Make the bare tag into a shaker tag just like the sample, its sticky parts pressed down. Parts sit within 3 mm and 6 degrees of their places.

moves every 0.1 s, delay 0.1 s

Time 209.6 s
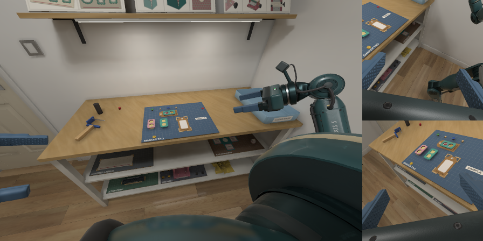C539 R554560351423548542551508585110e606588276 L433552283579546542547499412110e380579208

hold
R500502500 L500502500
R500508500e500508500 L500507500e500508500
R500515500e500515501 L500515500e500515501
R500521500e500520500 L500521500e500521500
R500525500e499523498 L500525500e501523497
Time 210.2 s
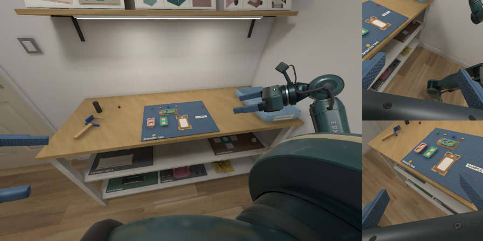C539 R554561351423548542551508585110e605587276 L433553283579546542547499412110e380578208

R500525500e499523498 L500525500e501523498
R500523500e499522499 L500523500e501522499
R500521500e500521500 L500521500e500520500
R500520500e500520501 L500520500e499520500
R500519500e501520501 L500520500e500520501
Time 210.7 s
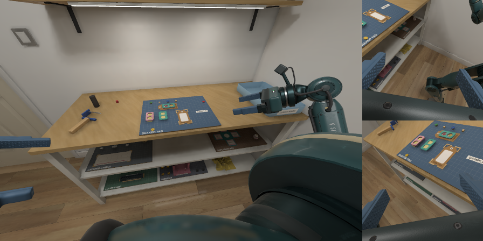C539 R554562351423548542551508585110e605588275 L433554283579546542547499412110e381579207

R500521500e500521500 L500521500e500521500
R500521500e500521500 L500521500e500521500
R500519500e500520501 L500519500e500520501
R500515500e502517503 L500515500e499518503
R500509500e502512503 L500509500e498512503
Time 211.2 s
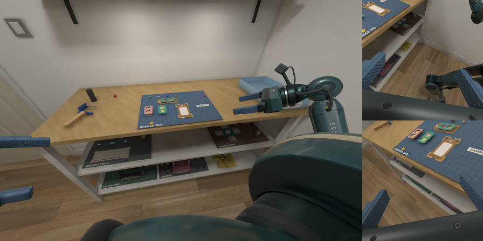C539 R554561351423548542551508585110e605588275 L433554283579546542547499412110e381579207

L500503500
hold
hold
hold
hold
R499505509500501500460
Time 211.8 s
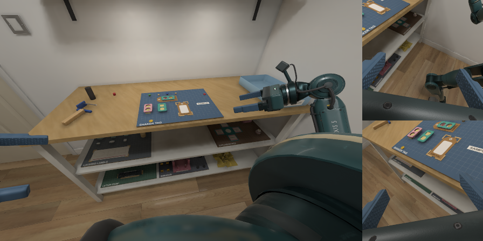C539 R554560351423548542551508585110e606588276 L433552283579546542547499412110e380579208

R497510519500502500460
R495515531500502500460
R493519540500503499460
R492522545500505499460
R492522547500506499500
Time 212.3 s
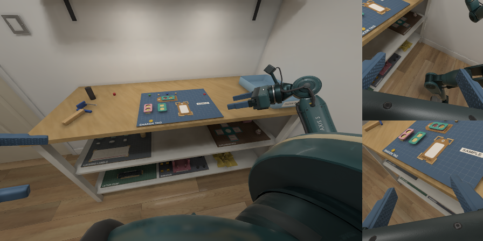C539 R552565361424548544554508584083e606586281 L433552283579546542547499412110e380579208

R493521549500508499500
R493520550500509499500
R493518550500511499500
R493517551500513498500
R493516552500514498500
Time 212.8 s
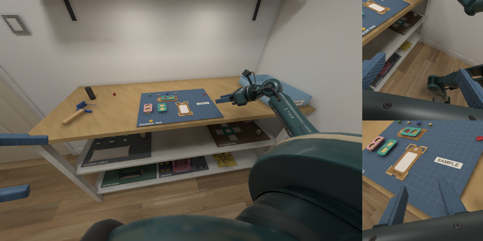C539 R548577390433550554566507575048e604580294 L433552283579546542547499412110e380579208

R493515552500516498500e481494530
R494513551500517498500e474500530
R494511550500518498500e469503530
R494509548500518497500
R494508545500518497500
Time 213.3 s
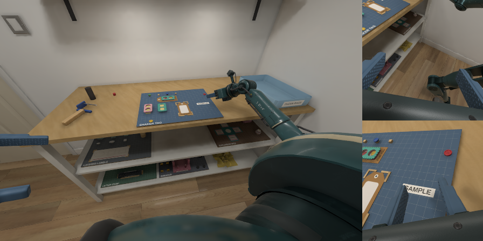C539 R545585418453553570585505553048e593577310 L433552283579546542547499412110e380579208

R495506541500518498500
R496505538500518498500
R496503531500515498500
R497502524500511498500
R498501516500508499500
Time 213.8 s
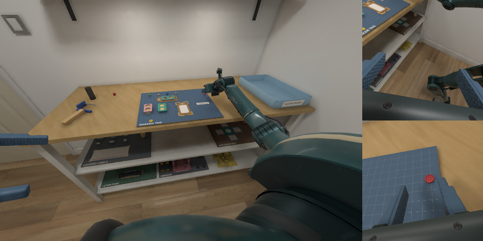C539 R544589438477555580596502526048e574576324 L433552283579546542547499412110e380579208

R498501510500505499500
R499501506500503500500
R500500504500502500500
hold
R499500501500501500500
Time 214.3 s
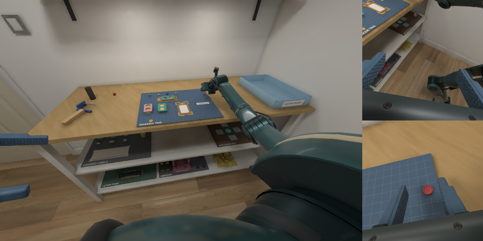C539 R544589445487556582599500515048e567573328 L433552283579546542547499412110e380579208

hold
R500500500
R500501500500500500485
R501506503
R501512507501500500500
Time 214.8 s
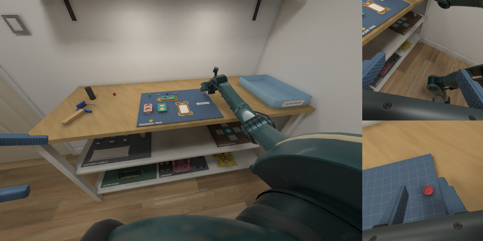C539 R543590445488556582599500515048e567573328 L433552283579546542547499412110e380579208

R501515509
R501514508
R500511505
R500508503
R500505502
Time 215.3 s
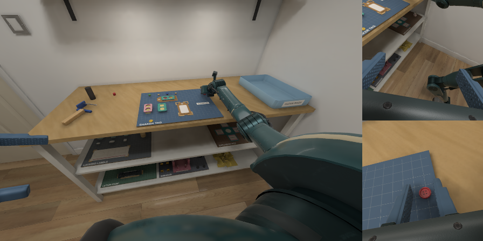C539 R544596448488556582599500515033e563572329 L433552283579546542547499412110e380579208

R500504501
hold
hold
hold
R500500500500500500467
hold
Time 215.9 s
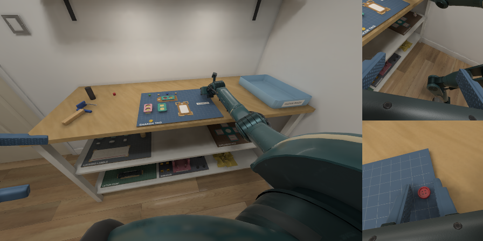C539 R544598449488555582599500515033e562572330 L433552283579546542547499412110e380579208

hold
hold
hold
hold
R500495499
R499485499
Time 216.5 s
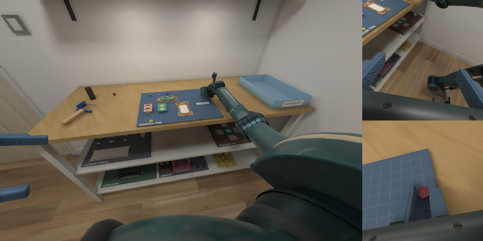C539 R544598449488555582599500515018e562572330 L433552283579546542547499412110e380579208

R493480491
R482483477500501500500
R473491466500502500500e511523485
R468496462500502500500e510520485
R465500460500502500500e510515488
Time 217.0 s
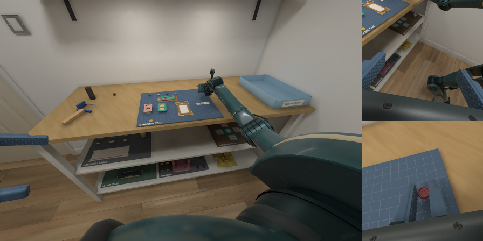C539 R537590440489555583599500513018e566577326 L433552283579546542547499412110e380579208

R465501458499503500500e510509491
R465501458e510502495
R464501459499502500500e512491501
R467502462500502500500e512482507
R472501467500502500500e508480509
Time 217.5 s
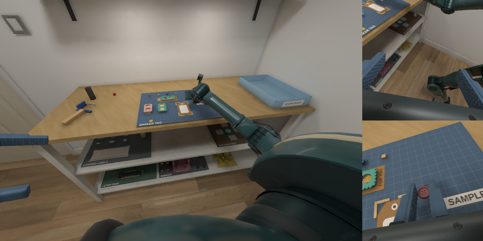C539 R517590418493556583600500509018e572580322 L433552283579546542547499412110e380579208

R479501475e503483508
R485501483e500488506
R491501489e500492504
R494500493499501500500e499495503
R497500497
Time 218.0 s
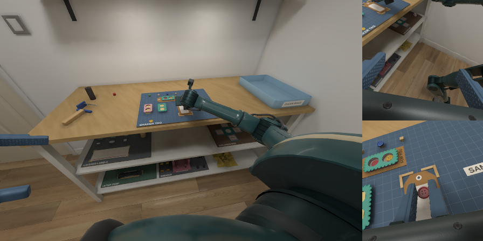C539 R507591406494556583600500507018e575573325 L433553283579546542547499412110e380579208

R498500499500500500500
hold
hold
R499507504e500495503
R498515509e499492505
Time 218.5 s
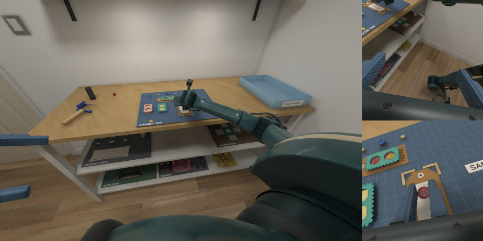C539 R506591406495556583600500506018e574572326 L433553283579546542547499412110e380579208

R499516508500501500500e499492504
R500512505e499494503
R500508502e500495502
R500507501e501497501
hold
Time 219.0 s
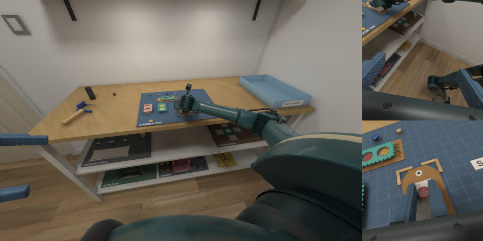C539 R505598409495556583600500505018e574569328 L433552283579546542547499412110e380579208

hold
R500501500500500500500
hold
R500501500500500500512
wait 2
R500501500
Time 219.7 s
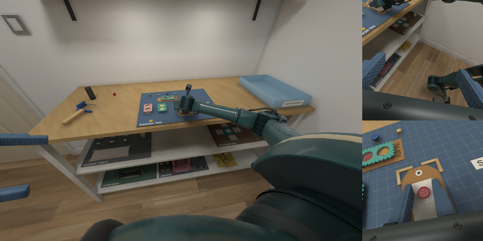C539 R505598409495555583600500505029e574568328 L433552283579546542547499412110e380579208

R500499500
R500492500
R497483498500499500518
R487480488500495500500
R475483478499492500500
R466489471499489500500
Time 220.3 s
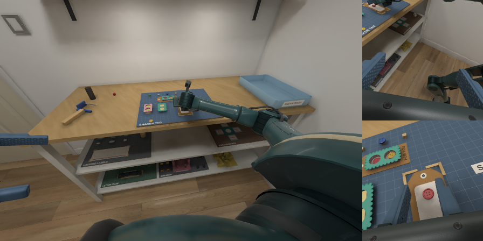C539 R503593406493556583600500509044e574567328 L433552283579546542547499412110e380579208

R461495466499488499500
R460499464499487499500
R460499465499487500500e487502503
R461499465499487500500e486500504
R462498466499487500500
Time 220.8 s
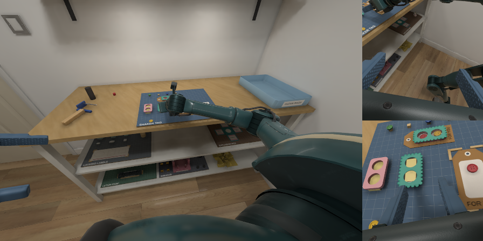C539 R482590389475557578595499531048e568568330 L433552283579546542547499412110e380579208

R468498471499489500500
R475499477499492500500
R483500484499494500500
R489500490499496500500
R493499494
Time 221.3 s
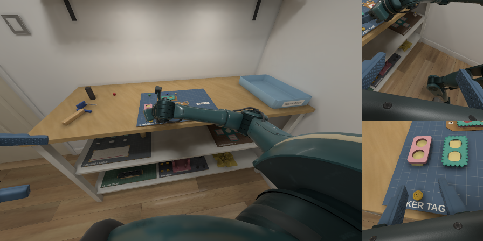C539 R467589375462559572588500547048e561569331 L433552283579546542547499412110e380579208

R495499496500499500500
R498500498
hold
hold
hold
R498506502500497500485
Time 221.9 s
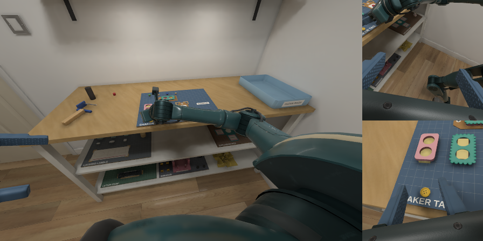C539 R464589373460559571587500549048e560570331 L433552283579546542547499412110e380579208

R496513505500494500500
R495517506500492500500
R495516506500493501500
R496513504500495501500
R498511502500497500500
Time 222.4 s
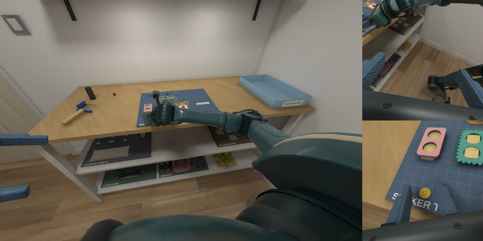C539 R462595375453559566582500557033e562571330 L433552283579546542547499412110e380579208

R499507501
R500505501
hold
hold
hold
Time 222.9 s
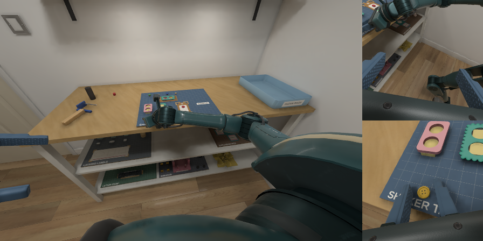C539 R462599376452559565580500559033e562572330 L433552283579546542547499412110e380579208

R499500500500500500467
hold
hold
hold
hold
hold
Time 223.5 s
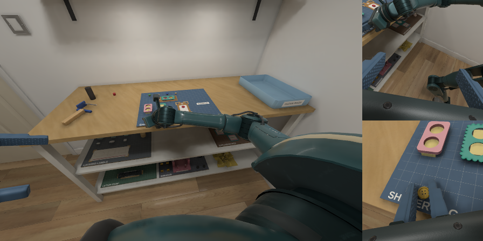C539 R462599376452559565580500559018e562572330 L433552283579546542547499412110e380579208

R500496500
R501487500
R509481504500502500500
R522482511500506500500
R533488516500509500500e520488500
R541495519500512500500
